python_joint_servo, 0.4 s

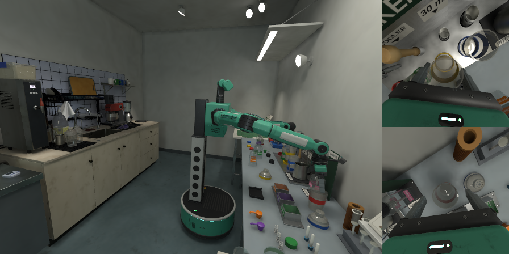R joints 100 61 -118 62 -81 63 -161, 686 -635 146, 20 -7 -98, -33 -94 0, 102. L joints 73 12 -73 73 67 -86 13, 702 -13 141, 15 -14 -98, -69 -72 -1, 77. Torso joints 637. Base. Camera 222 -1615 605, -26 95 -20, 96 27 4
right.servo_j([1.738, 1.057, -2.057, 1.083, -1.410, 1.106, -2.803])
right.gripper.move(0.102)
left.servo_j([1.270, 0.210, -1.267, 1.273, 1.161, -1.501, 0.230])
left.gripper.move(0.077)
torso.move(0.637)
base.move(0.000, 0.000, 0.000)

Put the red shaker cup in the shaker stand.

right.servo_j([1.660, 1.044, -2.051, 1.068, -1.407, 1.036, -2.798])
left.servo_j([1.233, 0.210, -1.280, 1.263, 1.135, -1.466, 0.224])
left.gripper.move(0.068)
